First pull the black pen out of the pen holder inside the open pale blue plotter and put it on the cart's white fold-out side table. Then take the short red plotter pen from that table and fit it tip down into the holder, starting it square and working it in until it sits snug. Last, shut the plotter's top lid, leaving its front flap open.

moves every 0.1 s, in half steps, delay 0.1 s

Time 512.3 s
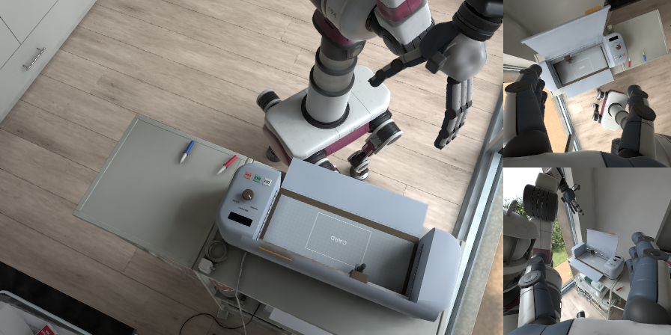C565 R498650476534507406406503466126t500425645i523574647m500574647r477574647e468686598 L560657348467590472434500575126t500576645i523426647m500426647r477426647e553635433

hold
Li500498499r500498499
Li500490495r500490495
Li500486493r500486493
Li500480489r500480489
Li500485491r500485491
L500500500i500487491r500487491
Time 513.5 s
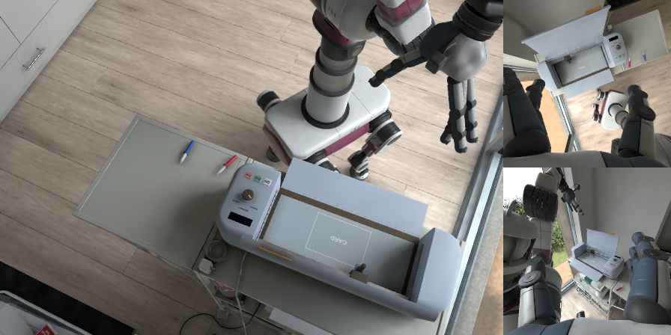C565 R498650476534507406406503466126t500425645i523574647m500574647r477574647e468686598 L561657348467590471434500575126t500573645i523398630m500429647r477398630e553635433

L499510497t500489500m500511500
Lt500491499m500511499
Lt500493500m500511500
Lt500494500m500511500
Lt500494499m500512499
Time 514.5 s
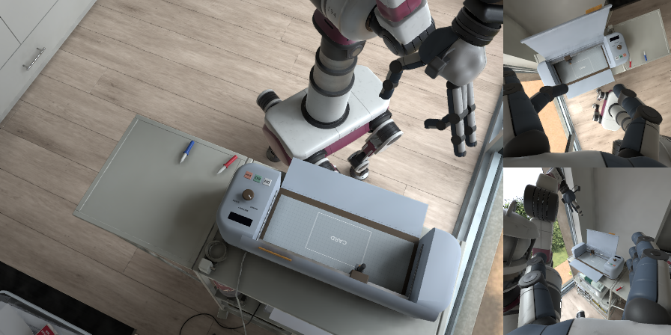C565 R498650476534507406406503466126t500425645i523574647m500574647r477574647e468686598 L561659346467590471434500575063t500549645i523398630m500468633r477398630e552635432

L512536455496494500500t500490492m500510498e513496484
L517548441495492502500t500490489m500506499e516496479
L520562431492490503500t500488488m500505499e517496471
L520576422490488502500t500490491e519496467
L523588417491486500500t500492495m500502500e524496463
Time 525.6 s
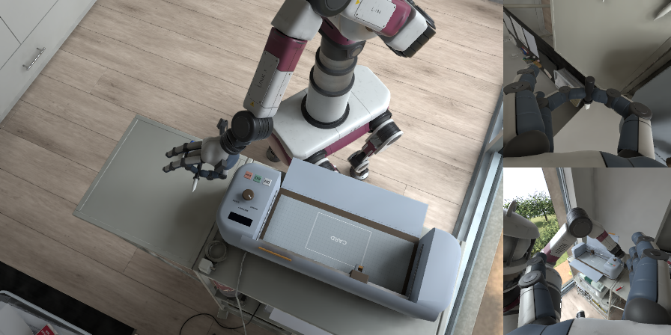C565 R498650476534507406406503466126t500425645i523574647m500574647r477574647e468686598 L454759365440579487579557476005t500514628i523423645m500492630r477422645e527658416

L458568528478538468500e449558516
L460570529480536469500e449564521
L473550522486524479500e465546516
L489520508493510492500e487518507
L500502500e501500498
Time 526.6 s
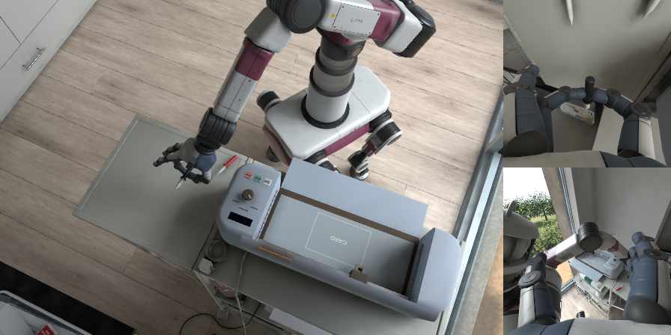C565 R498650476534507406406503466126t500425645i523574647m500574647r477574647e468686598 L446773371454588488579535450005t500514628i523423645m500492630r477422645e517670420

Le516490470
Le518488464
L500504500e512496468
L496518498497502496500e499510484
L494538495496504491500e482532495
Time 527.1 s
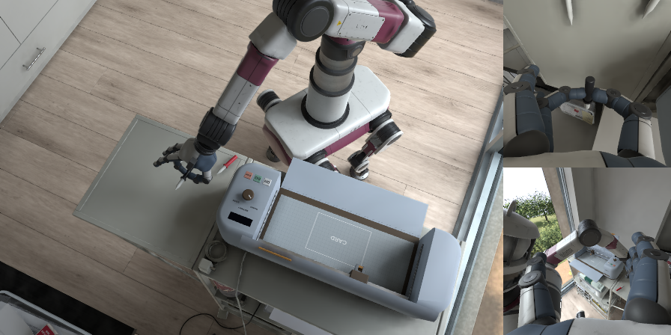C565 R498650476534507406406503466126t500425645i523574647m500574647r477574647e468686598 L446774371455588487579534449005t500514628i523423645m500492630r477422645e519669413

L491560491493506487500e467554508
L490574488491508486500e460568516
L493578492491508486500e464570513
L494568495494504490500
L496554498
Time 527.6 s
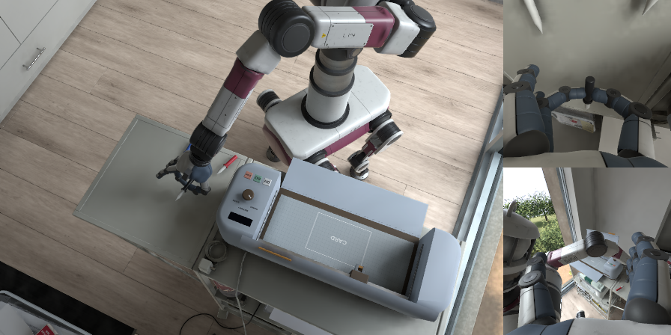C565 R498650476534507406406503466126t500425645i523574647m500574647r477574647e468686598 L444792368464592484579521443005t500514628i523423645m500492630r477422645e511685415

L498538499
L500524500
L502514501
hold
hold
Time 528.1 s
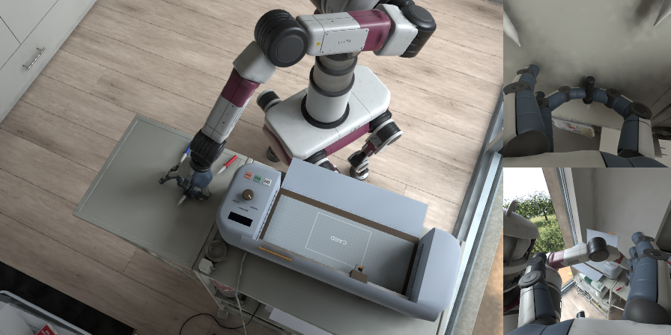C565 R498650476534507406406503466126t500425645i523574647m500574647r477574647e468686598 L444798369464592484580521443005t500514628i523423645m500492630r477422645e510689414

hold
hold
hold
Lt500494497m500512493
Lt500499500m500502500
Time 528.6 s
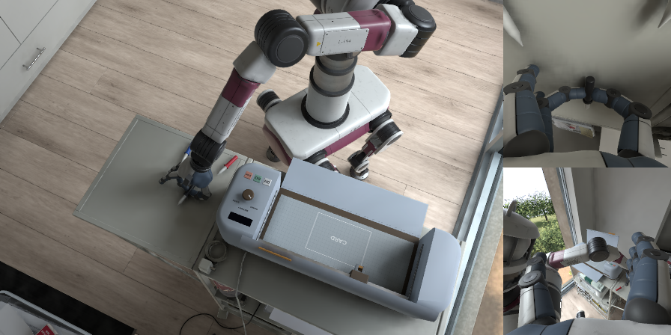C565 R498650476534507406406503466126t500425645i523574647m500574647r477574647e468686598 L444798368464592484580521443005t500514628i523423645m500492630r477422645e510689414

Lt500501500m500499500
Lt500502499m500498499
Lt500504500m500497499
Lt500507500i500494497m500492499r500494497
Lt500508501i500486492m500490500r500485492
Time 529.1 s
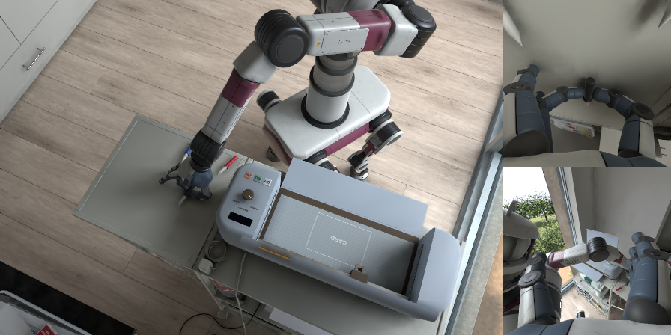C565 R498650476534507406406503466126t500425645i523574647m500574647r477574647e468686598 L444798368464592484580521443014t500518629i523422645m500487630r477421645e510689414

Lt500504500i500486492m500493500r500483491
Lt500502501i500487492r500484490
Li500489492r500489492
L500492500i500491493r500493494
L500478500i500493494
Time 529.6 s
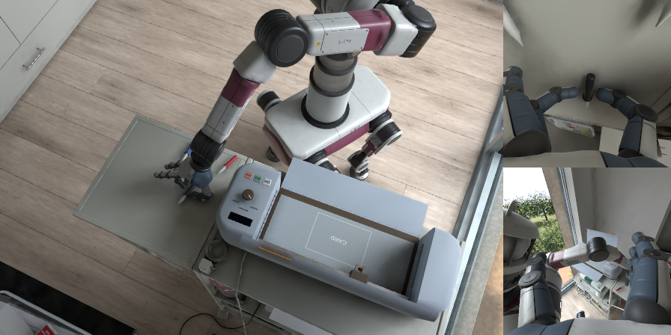C565 R498650476534507406406503466126t500425645i523574647m500574647r477574647e468686598 L444797369464592484580521443025t500522629i523402633m500480630r477400632e510689414

L505460503500504500500t500499500i500495496r500497497
L516448513501506498500
L534452526502510496500r500496497e526436502
L556474545503516495500
L573494556505518496500r500498498
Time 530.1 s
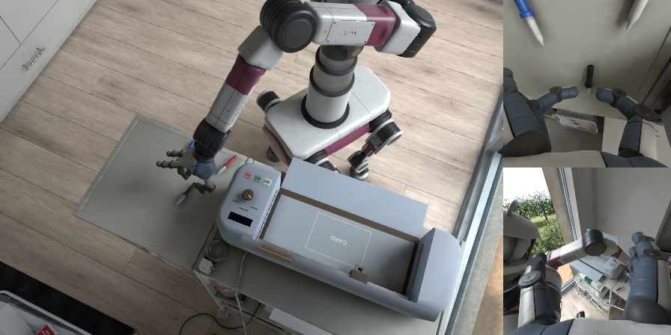C565 R498650476534507406406503466126t500425645i523574647m500574647r477574647e468686598 L451787374465593487575520437024t500522629i523397629m500480630r477398630e515676415

L580504559505520496500
L579504561503518495500
L573506558504516493500
L559510546503512495500
L537520528
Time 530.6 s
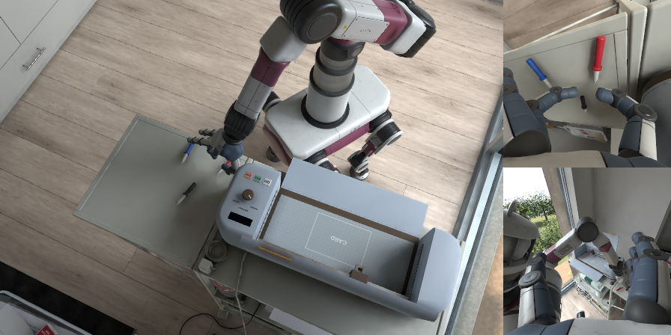C565 R498650476534507406406503466126t500425645i523574647m500574647r477574647e468686598 L470788389467594494566519427024t500522629i523397629m500480630r477397629e525664408

L517522511
L505514503
hold
hold
hold
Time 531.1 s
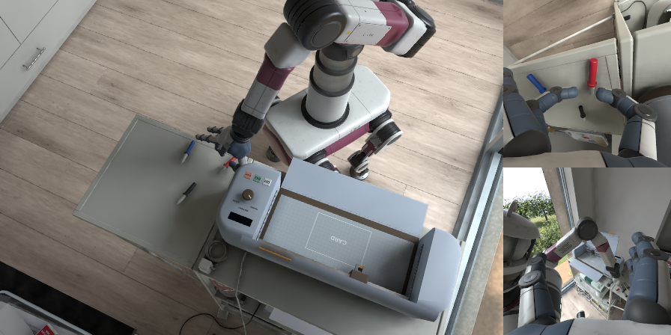C565 R498650476534507406406503466126t500425645i523574647m500574647r477574647e468686598 L472791390467594495566519427024t500522629i523397629m500480630r477398629e525665406

L498510499500498500500
L498518499500494500500
L498526499500490500500
L496528498500490500500
L498524499500492500500
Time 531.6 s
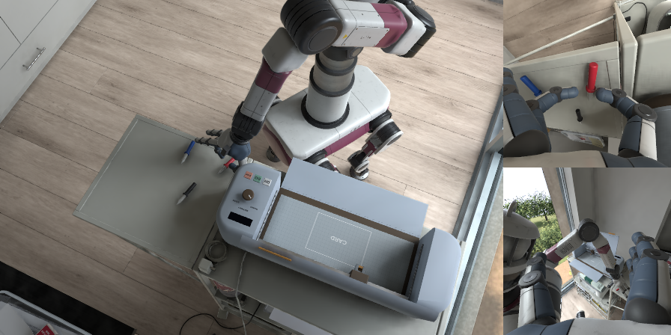C565 R498650476534507406406503466126t500425645i523574647m500574647r477574647e468686598 L472796390468594493570519431024t500522629i523397629m500480630r477398629e523669405

L498516499
L501508498
hold
L500504500
hold
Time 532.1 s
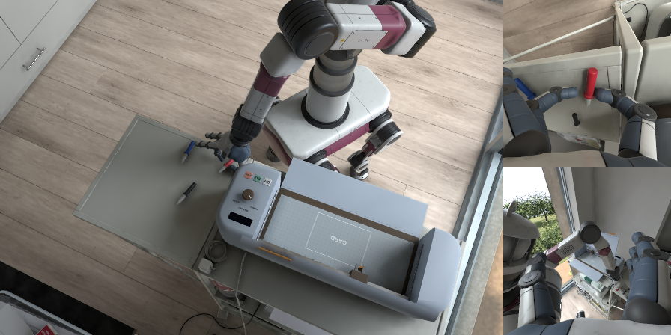C565 R498650476534507406406503466126t500425645i523574647m500574647r477574647e468686598 L471798390468594492571518432023t500521629i523397629m500480630r477398629e522671404

hold
Lt500501500
Lt500499500m500501500
Lt500496500m500505500
L500504500
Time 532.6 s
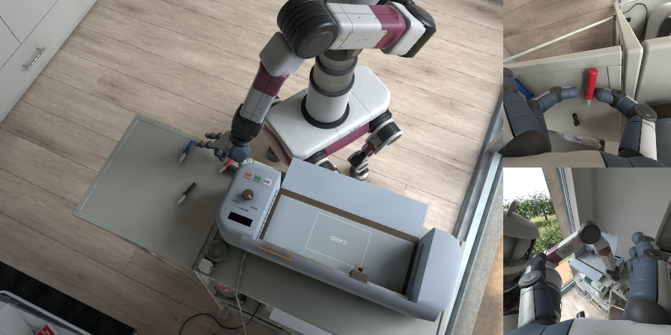C565 R498650476534507406406503466126t500425645i523574647m500574647r477574647e468686598 L471798390468594492571518432022t500521628i523397629m500481630r477398629e522671405

Lt500496500m500505500
L500506500t500496500m500505500
Lm500505500
L499506502t500497500m500505500
Lt500496500m500505500
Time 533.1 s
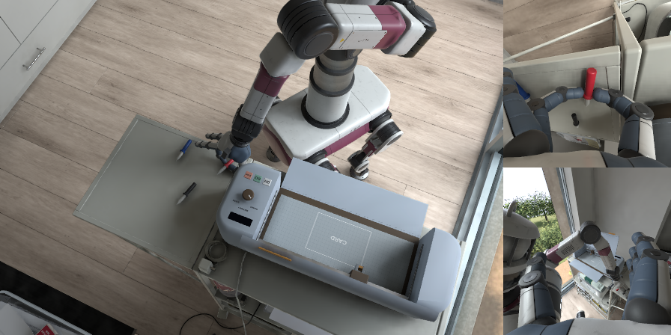C565 R498650476534507406406503466126t500425645i523574647m500574647r477574647e468686598 L472798389468594492571518432010t500517629i523397629m500489631r477398629e522671405

L499506502t500499500m500501499
L499500502t500495497i500504503m500509494r500503503
L499490502t500491494i500506505m500516489r500506505
L497478501t500488493i500506505m500519487r500506505
L500468500t500492495i500506505m500514491r500506505
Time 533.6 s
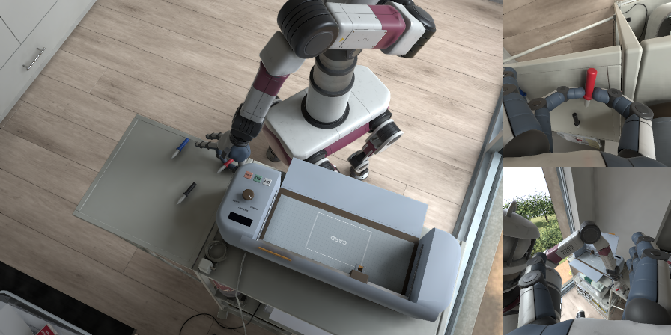C565 R498650476534507406406503466126t500425645i523574647m500574647r477574647e468686598 L471796390468594492571518432009t500516629i523402633m500489630r477402633e522669406

L500468500t500495497i500506505m500509495r500506505
L500476500i500507505r500506505
L500486500i500507504r500506504
Li500507504r500504503
L501498498i500507504r500503502
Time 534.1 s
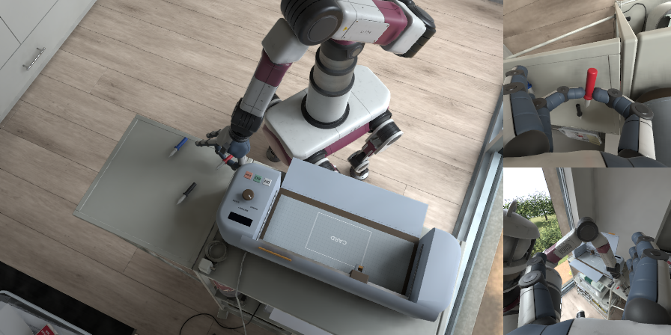C565 R498650476534507406406503466126t500425645i523574647m500574647r477574647e468686598 L471791390468594493571519432009t500516629i523412640m500489630r477410639e524665409

Li500507504r500503502
Li500507504r500501501
L499494502i500506503r500501500
L497480501502500501500e510484503
L496462503505496503500
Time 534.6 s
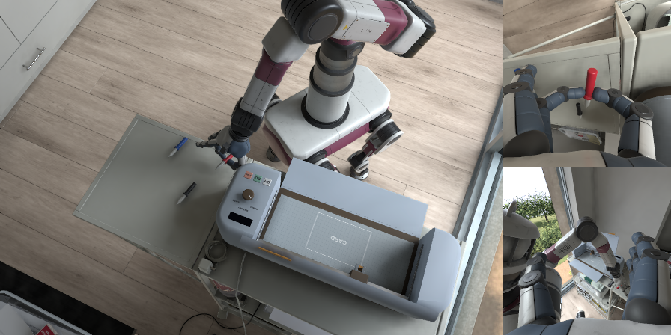C565 R498650476534507406406503466126t500425645i523574647m500574647r477574647e468686598 L471789390468594493571519432009t500516629i523421645m500489630r477415642e524664409

L495444502515484506500
L495434502527474509500
L495434502534468513500
L496440500537464515500
L495444497539464516500e563478440
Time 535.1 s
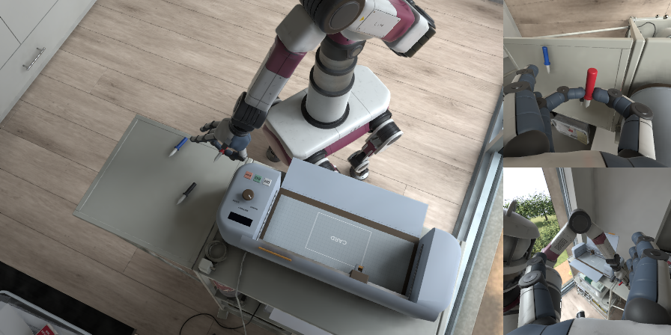C565 R498650476534507406406503466126t500425645i523574647m500574647r477574647e468686598 L470773390459591506581539457009t500516629i523422645m500489630r477417644e535655406

L496444495540464518500e570484430
L495444488539464520500e572490431
L496446482539466520500e571498433
L498448474539468520500e573506432
L500450466539468520500e573514432
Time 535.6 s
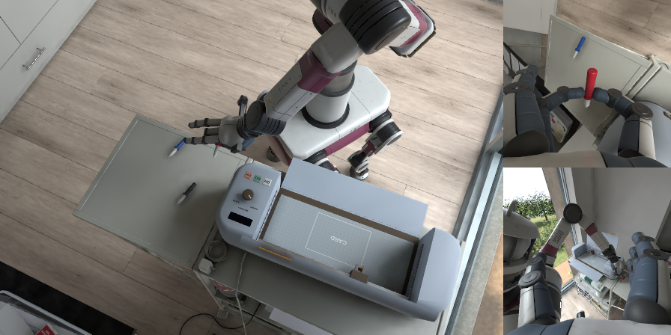C565 R498650476534507406406503466126t500425645i523574647m500574647r477574647e468686598 L468758387440578520579561501009t500516629i523422645m500489630r477417644e553653388

L500450462541468521500e574520435
L500450462543470522500e575526438
L503452459543470522500e575532442
L509452457543472522500e578534446
L518456453541470521500
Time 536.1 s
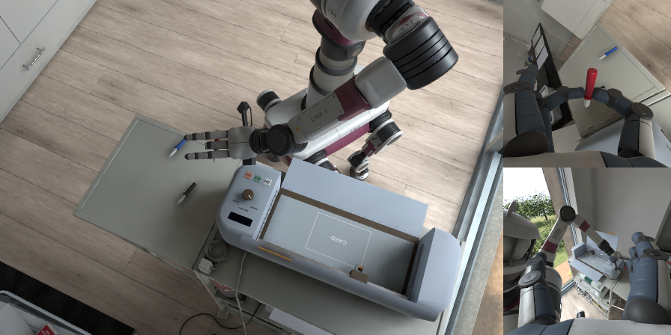C565 R498650476534507406406503466126t500425645i523574647m500574647r477574647e468686598 L469745377421555526560565546009t500516629i523422645m500489630r477417644e572659373

L524458449539468520500
L534466448536466521500
L543474448534462522500
L551486450532460521500
L556494457532460521500
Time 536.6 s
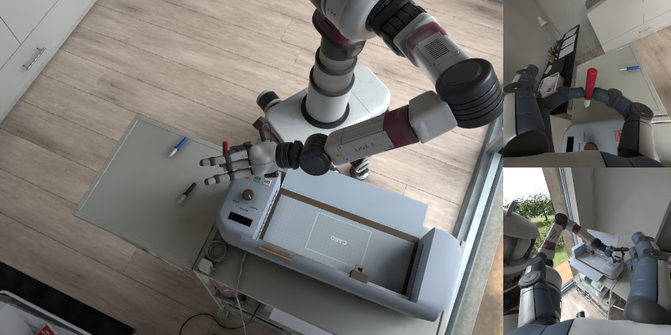C565 R498650476534507406406503466126t500425645i523574647m500574647r477574647e468686598 L478736363406532512528553580009t500516629i523422645m500489630r477417644e600676361

L560502463528458519500
L560506462527454518500t500493496r500494496
L562508458523450516500t500492494m500512493
L566512455523450516500t500491494m500514492
L569512454521450516500t500490493m500516490e508482511
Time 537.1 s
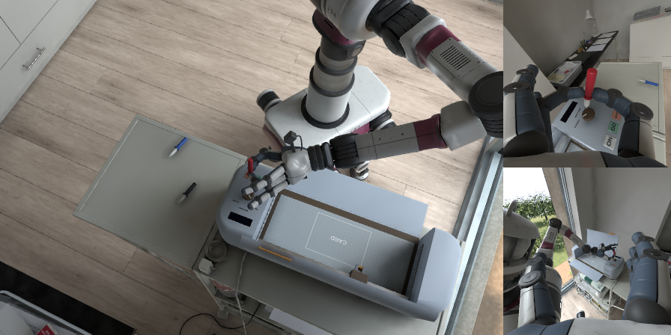C565 R498650476534507406406503466126t500425645i523574647m500574647r477574647e468686598 L494738353404516478485533593009t500516629i523422645m500489631r477417644e612679362

L570512457519450515500t500489492m500518488e494472511
L572512456519448512500t500488492m500519487e473458513
L576512454519448512500i500501500e457452514
L582512450518448514500t500486492m500521487e450452514
L588512447517448515500e448458514
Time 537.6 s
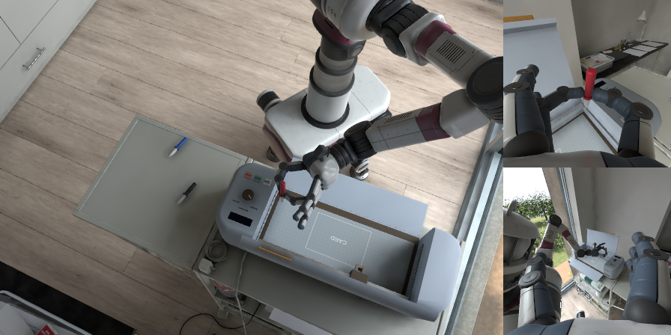C565 R498650476534507406406503466126t500425645i523574647m500574647r477574647e468686598 L514741340420513441442512581009t500516629i523423645m500489631r477417643e607670365

L592512444513452514500e448464514
L593512442511456513500e448466514
L593512442508456511500e443468513
L593512442507458508500e460480511
L590514443504460505500m500522484e467486508
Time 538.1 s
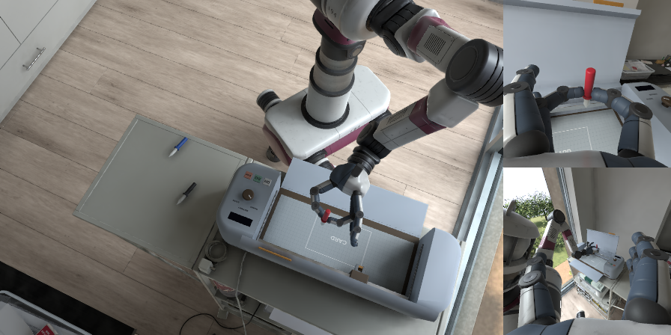C565 R498650476534507406406503466126t500425645i523574647m500574647r477574647e468686598 L538745325448515416415498552009t500515629i523423645m500489632r477417643e595662369

L587518441504464502500e475496501
L572530443505472498500e488510492
L557542446506478497500
L541552451507484495500
L530556459507490495500
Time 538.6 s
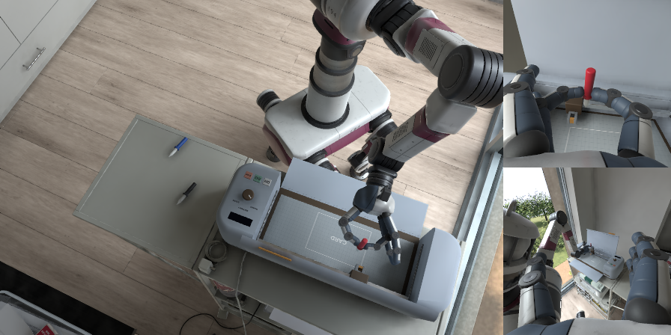C565 R498650476534507406406503466126t500425645i523574647m500574647r477574647e468686598 L557755311469520407405497531009t500515629i523423645m500489632r477417643e594666366

L517556471
L510552480503498499500t500487492m500521485
L506544489t500491494i500501501m500516489
L502532496t500494496m500511493r500496497
L502516501r500495497
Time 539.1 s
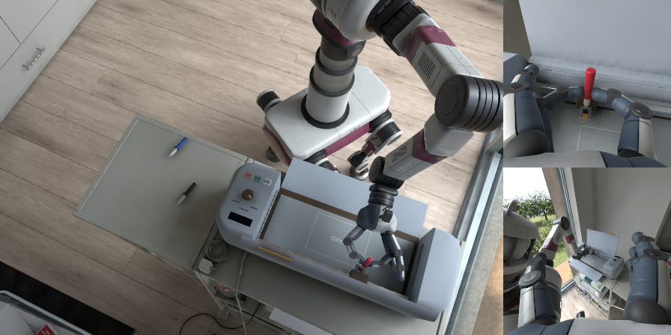C565 R498650476534507406406503466126t500425645i523574647m500574647r477574647e468686598 L559767306472523407404498529009t500515629i523423645m500489632r477417643e595677360

hold
Li500499500
hold
hold
L498504499499500497500
L496510498500500496500
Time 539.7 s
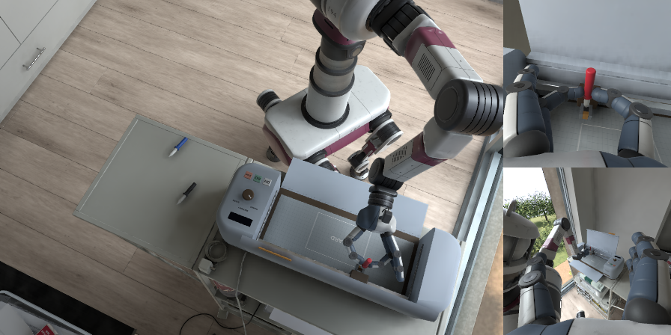C565 R498650476534507406406503466126t500425645i523574647m500574647r477574647e468686598 L560768306472523407404498529009t500516629i523422646m500489632r477412641e595678359

L496514498i500499499
L498516499501500498500
L500516500
L500516500i500501500
L500518500
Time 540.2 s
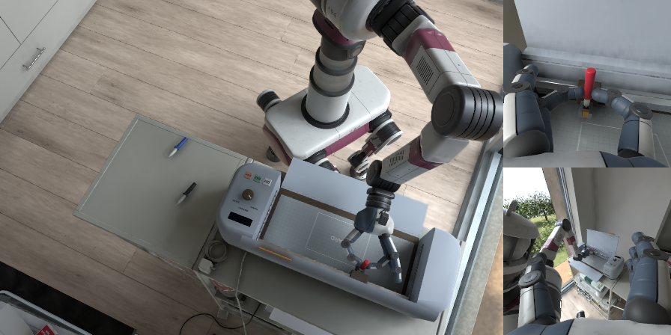C565 R498650476534507406406503466126t500425645i523574647m500574647r477574647e468686598 L559772306472523407404500529009t500516629i523422645m500489632r477412641e594681358

L500520500
L501520498
L501520498
L500522500m500512493
L500526500t500492496i500499500m500514491
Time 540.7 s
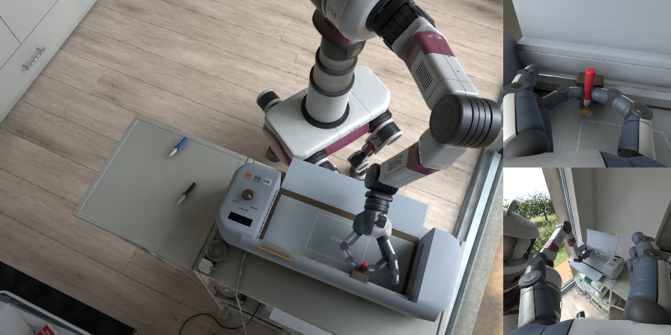C565 R498650476534507406406503466126t500425645i523574647m500574647r477574647e468686598 L559776306472523407404500529009t500515629i523423645m500489631r477412641e595686356

L501532498t500491496m500516490
L501536494t500490495m500518489
L499534488t500488494m500520488
L499522497t500491495i500501500m500513493
L500516500t500490494m500515491
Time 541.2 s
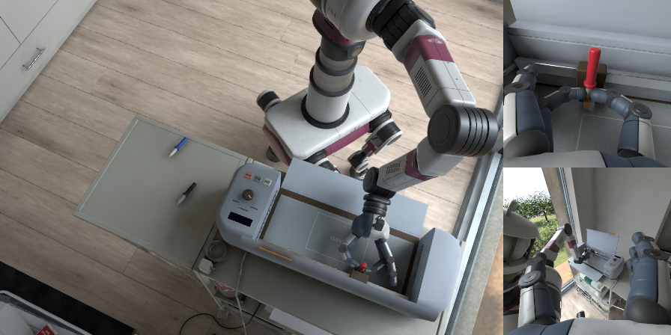C565 R498650476534507406406503466126t500425645i523574647m500574647r477574647e468686598 L559782306472523407404500529004t500514628i523422645m500492629r477412641e595692354

Lt500488493m500517489
hold
Lt500489493m500518488
hold
L501510498t500492496m500512493
L501504498t500498499m500503499
L501498498t500501500m500499500
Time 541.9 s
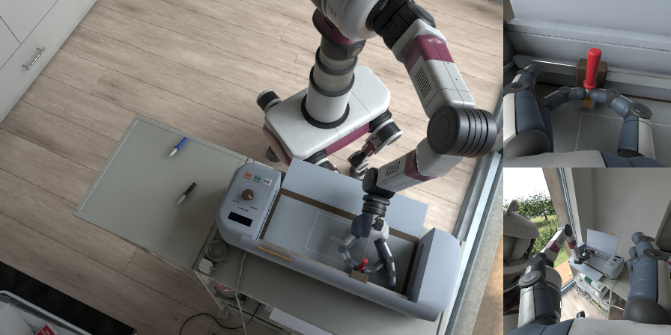C565 R498650476534507406406503466126t500425645i523574647m500574647r477574647e468686598 L559782306472523407404500529004t500514628i523423645m500492629r477412641e596692355

L501492498t500503500m500498500
L500490500t500504500m500496500
L500492500t500506500i500497499m500493500r500498499
L500496500t500508501i500487493m500492501r500494495
L500496500t500508501i500486492m500493501r500491493
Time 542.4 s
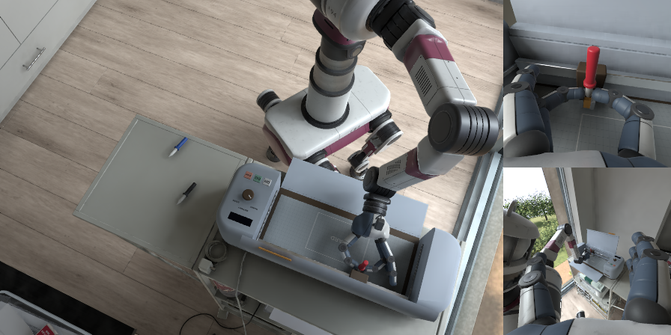C565 R498650476534507406406503466126t500425645i523574647m500574647r477574647e468686598 L559780306472524407404500529014t500518628i523421645m500487629r477412640e595690355

L500494500t500506502i500486492r500489492
L500488500t500501501i500488492r500490492
L500482500t500498500i500490493
L499476502t500497499i500492494
L500474500
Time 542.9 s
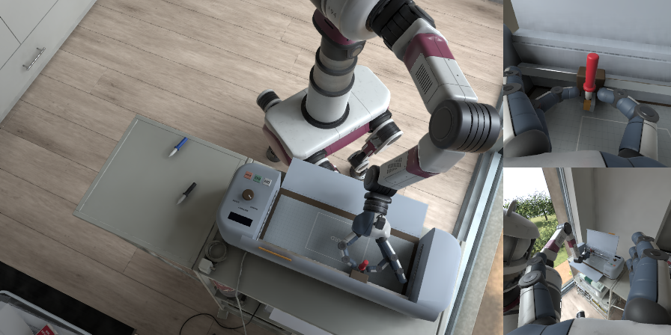C565 R498650476534507406406503466126t500425645i523574647m500574647r477574647e468686598 L559777306472524407404500529024t500523629i523401632m500481630r477399630e595686356

L500478500i500498498r500499499
L500486500
Li500498498
L500498500
Li500497497
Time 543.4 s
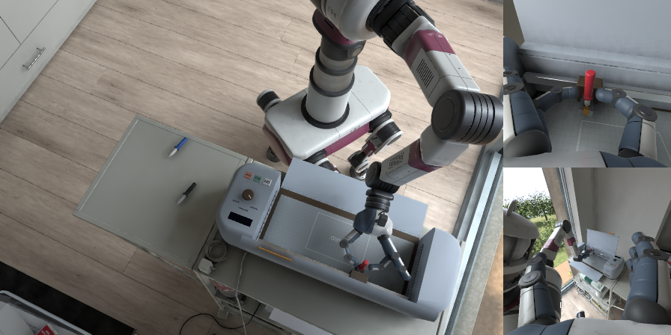C565 R498650476534507406406503466126t500425645i523574647m500574647r477574647e468686598 L559773306472524407404500529022t500521629i523400631m500481630r477398629e595682357

hold
Lt500498500i500498498m500501500
L499500497t500495500m500505500
L500502496
L499502497t500496500m500505500
Lt500497500m500505500
L498500499t500497500m500505500
